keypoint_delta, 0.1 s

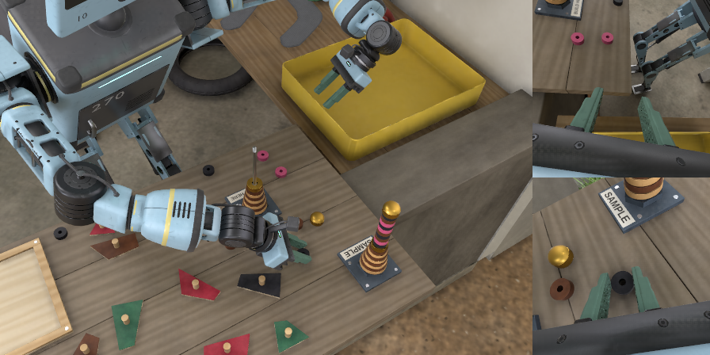R 95 1013 600, 69 71 15, 22 -1 -98, 28. L 162 917 1012, -66 71 -24, -36 -1 93, 48. Base. Camera 1033, 1 78 63, 100 -1 0

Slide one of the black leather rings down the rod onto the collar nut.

R500495500502500491498500510 L500500500 B500500500
